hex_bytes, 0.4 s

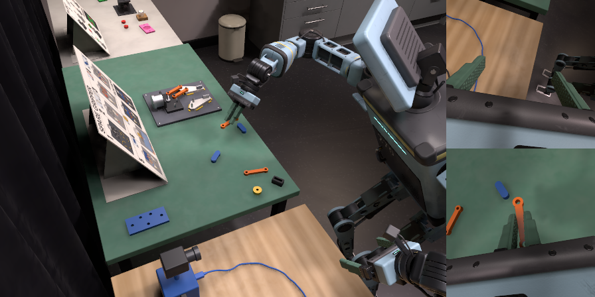R 38 849 1019, -50 71 -49, -70 0 72, 12. L 352 778 437, -34 71 62, 87 0 48, 110. Base. Camera 938, 1 70 71, 100 -1 0

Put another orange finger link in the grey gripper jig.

8A4B837716377FF9CDFFB8008008008008008000007FD804800
